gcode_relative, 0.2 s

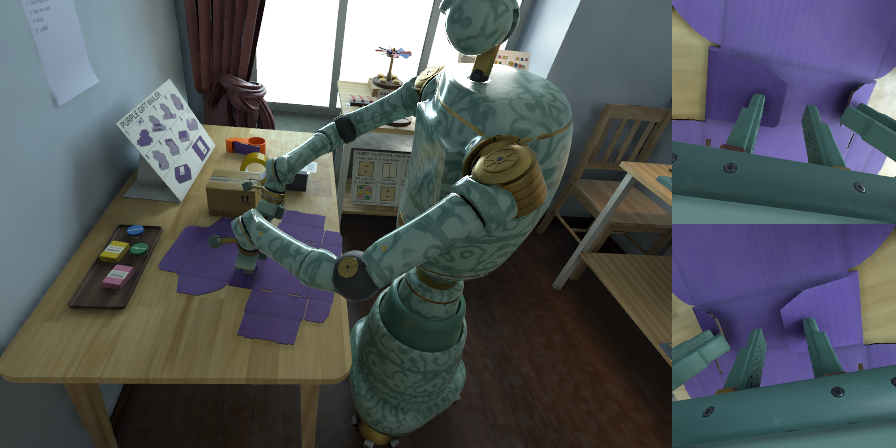R 535 -68 779, 24 35 -90, -17 -90 -40, 38. L 552 34 779, 10 -42 -90, -16 -90 40, 39. Base. Camera 429 785 1516, -10 -78 -61, -99 5 11

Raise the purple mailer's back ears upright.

T1 G91 G1 X-2.1 Y-9.0 Z15.1 A-7.8 B1.5 C-0.2 S38.3
T2 G91 G1 X2.3 Y10.3 Z14.8 A7.5 B-1.7 C-0.2 S38.7
